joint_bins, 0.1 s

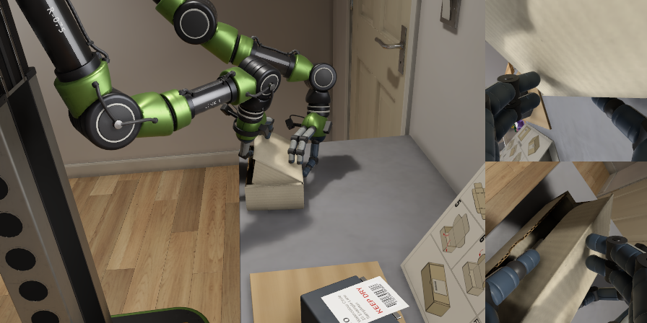R joints -32 6 87 16 -100 -20, 439 113 909, 18 65 -74, 61 51 60, 44, tips 0 -35 145, 12 27 147, -12 26 146. L joints -4 33 33 16 -72 -131, 539 60 857, -48 -68 -56, 40 40 -83, 50, tips 0 34 145, 12 -33 147, -12 -33 146. Torso joints 763. Base. Camera 352 -941 1423, 4 88 -47, 99 -9 -9

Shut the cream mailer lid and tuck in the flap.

126 129 126 125 126 133 87 128 128 128 128 128 128 128 129 129 128 128 128 128 128 128 70 128 128 128 128 128 128 128 128 128 128 128 128 128
